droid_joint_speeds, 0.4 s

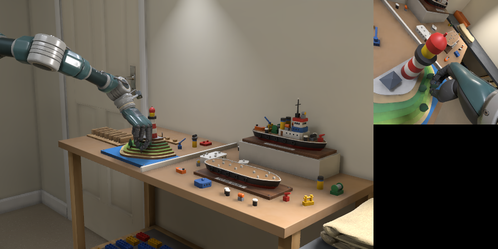R joints 38 87 -65 85 51 -69 102, 382 -637 855, -5 3 -100, 1 -100 -3, 7, tips 15 34 124, 24 55 125, 6 56 126, -10 43 56, -22 42 51. Torso joints 722. Base. Camera -860 -1632 1279, 82 53 -21, 54 -84 0

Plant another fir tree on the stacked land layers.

[0.00, -0.01, 0.00, 0.00, 0.00, 0.01, 0.01, 1.00, -0.001, -0.017, 0.006, 0.002, 0.007, 0.004, 0.000, 0.008, 0.005, 0.000, 0.000, 0.000, 0.000, 0.000, 0.000, 0.000, 0.000, 0.000, 0.000]
